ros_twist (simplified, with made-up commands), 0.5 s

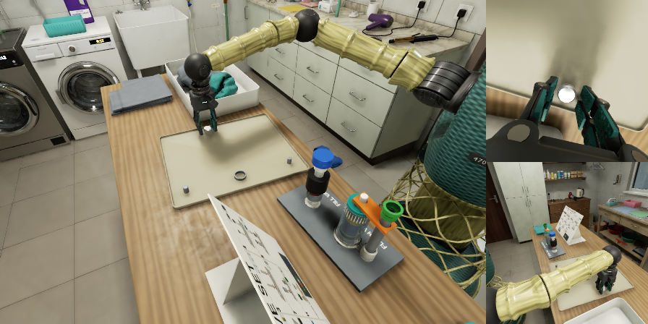R 715 -725 38, 0 0 -100, 97 -26 0, 43. Camera 1102 39 612, -43 -60 -67, -79 61 -3

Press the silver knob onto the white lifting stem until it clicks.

twist: {linear: {x: 0.000, y: 0.001, z: -0.008}, angular: {x: 0.00, y: 0.00, z: 0.00}}
gripper: {position: 0.043}
